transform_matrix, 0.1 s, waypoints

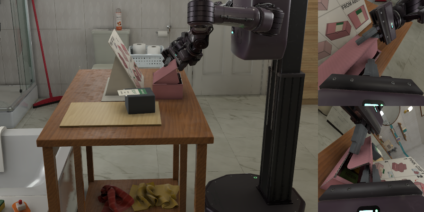R 423 -150 914, 33 92 -21, 57 -2 82, 7. L 362 -115 911, 33 -58 -74, -87 -50 0, 0. Base. Camera 638 1755 1356, -9 -94 -32, -100 9 0
right matrix: -0.752 0.571 0.330 0.423 0.390 -0.019 0.921 -0.150 0.532 0.821 -0.208 0.914; gripper: 0.007
left matrix: 0.370 -0.867 0.334 0.362 -0.644 -0.499 -0.581 -0.115 0.670 0.000 -0.742 0.911; gripper: 0.000
base: 0.000 0.000 0.000

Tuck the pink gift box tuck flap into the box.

right matrix: -0.831 0.428 0.355 0.415 0.389 -0.010 0.921 -0.150 0.398 0.904 -0.158 0.904; gripper: 0.000
left matrix: 0.375 -0.864 0.336 0.355 -0.646 -0.503 -0.574 -0.113 0.665 -0.002 -0.747 0.897
